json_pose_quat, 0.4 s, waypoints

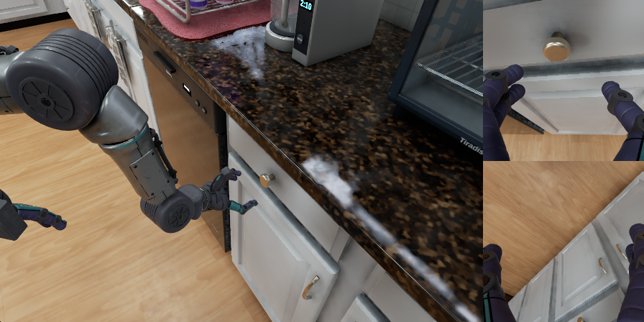R 272 49 253, 0 0 -100, 0 100 0, 83, tips 0 -50 96, 8 49 97, -8 49 97. L 422 339 61, 54 71 -45, 68 -68 -26, 54, tips 0 33 96, 8 -32 97, -8 -32 97. Camera 500 -42 527, -15 69 -71, 98 22 0
{"right": {"position": [0.272, 0.049, 0.253], "rotation": [0.001, -0.001, 1.000, 0.000], "gripper": 0.083, "thumb": [0.000, -0.050, 0.096], "index": [0.008, 0.049, 0.097], "middle": [-0.008, 0.049, 0.097]}, "left": {"position": [0.422, 0.339, 0.061], "rotation": [0.300, -0.810, -0.264, -0.430], "gripper": 0.054, "thumb": [0.000, 0.033, 0.096], "index": [0.008, -0.032, 0.097], "middle": [-0.008, -0.032, 0.097]}}

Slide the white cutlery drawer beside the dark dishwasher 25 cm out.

{"right": {"position": [0.271, 0.049, 0.253]}, "left": {"position": [0.437, 0.365, 0.051], "rotation": [0.300, -0.810, -0.263, -0.429], "gripper": 0.044, "thumb": [0.000, 0.028, 0.096], "index": [0.008, -0.027, 0.097], "middle": [-0.008, -0.027, 0.097]}}
